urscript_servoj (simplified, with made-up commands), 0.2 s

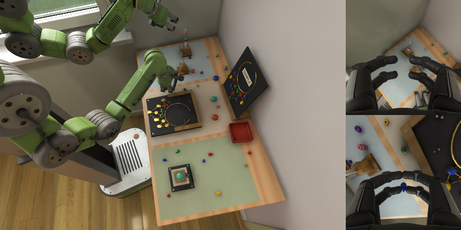R joints -32 -13 42 73 150 100 -46, 473 49 41, 26 18 -95, -65 -70 -31, 0, tips 18 -8 130, 18 5 131, -18 12 131, -18 -12 131. L joints -11 -23 71 79 112 124 -97, 543 210 250, 47 33 -82, 57 -82 0, 22, tips 18 19 130, 18 -19 131, -18 -19 131, -18 19 131. Torso joints 759. Base. Camera 314 -494 804, 11 44 -89, 91 -40 -8
right: servoj([-0.5512, -0.2218, 0.7282, 1.2735, 2.6194, 1.7502, -0.8003])
right: rq_move(255)
right: set_thumb([0.018, -0.008, 0.130])
right: set_index([0.018, 0.005, 0.131])
right: set_middle([-0.018, 0.012, 0.131])
right: set_ring([-0.018, -0.012, 0.131])
left: servoj([-0.2002, -0.4027, 1.2400, 1.3715, 1.9549, 2.1631, -1.6941])
left: rq_move(211)
left: set_thumb([0.018, 0.019, 0.130])
left: set_index([0.018, -0.019, 0.131])
left: set_middle([-0.018, -0.019, 0.131])
left: set_ring([-0.018, 0.019, 0.131])
set_torso([0.759])
set_base([0.000, 0.000, 0.0000])

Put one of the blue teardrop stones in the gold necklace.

right: servoj([-0.5202, -0.2358, 0.7282, 1.3119, 2.6342, 1.8453, -0.4718])
right: rq_move(254)
right: set_thumb([0.018, -0.006, 0.129])
right: set_index([0.018, 0.002, 0.129])
right: set_middle([-0.018, 0.007, 0.128])
right: set_ring([-0.018, -0.007, 0.128])
left: set_middle([-0.018, -0.020, 0.131])
set_base([0.000, 0.000, -0.0002])
